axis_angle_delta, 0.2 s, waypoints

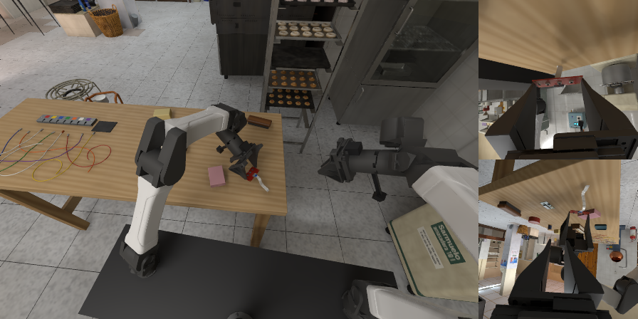R 370 -187 190, 40 70 -59, -88 48 -3, 20. L 412 37 64, -35 -69 -63, 89 -45 1, 64. Camera 27 12 648, 59 10 -80, 16 -99 0

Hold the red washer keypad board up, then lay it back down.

right position: 0.0 0.0 0.0; rotation: 0.49 -0.57 -0.66 0.1; gripper: 1.9
left position: 0.1 0.1 -0.2; rotation: 0.30 -0.07 -0.95 0.1; gripper: 6.1
